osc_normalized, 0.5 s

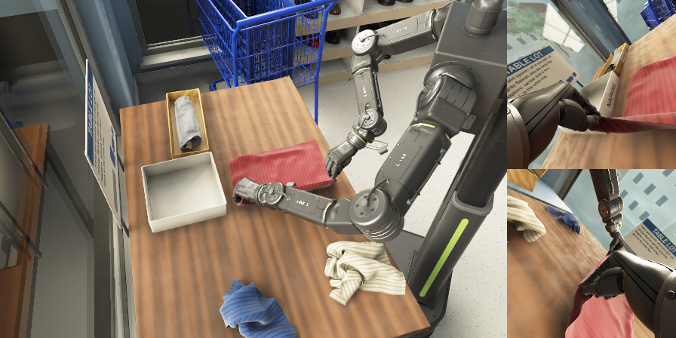R 304 173 906, 15 22 -96, 53 81 27, 0, tips 11 33 106, 15 44 106, 3 41 107, -11 38 102, -23 39 92. L 532 364 905, 36 -11 -93, -89 24 -38, 0, tips 13 -35 104, 18 -41 105, 2 -40 107, -11 -38 103, -24 -40 92. Base. Camera 128 1064 1906, 31 -60 -74, -90 -43 -3

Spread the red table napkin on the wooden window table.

[-0.153, 0.184, -0.241, -0.040, 0.027, -0.035, 1.00, 0.000, 0.000, 0.000, 0.000, 0.000, 0.000, 0.000, 0.000, 0.000, 0.000, 0.000, 0.000, 0.000, 0.000, 0.000, -0.151, 0.180, -0.239, 0.020, 0.060, 0.006, 1.00, 0.000, 0.000, 0.000, 0.000, 0.000, 0.000, 0.000, 0.000, 0.000, 0.000, 0.000, 0.000, 0.000, 0.000, 0.000, 0.000, 0.000, 0.000]
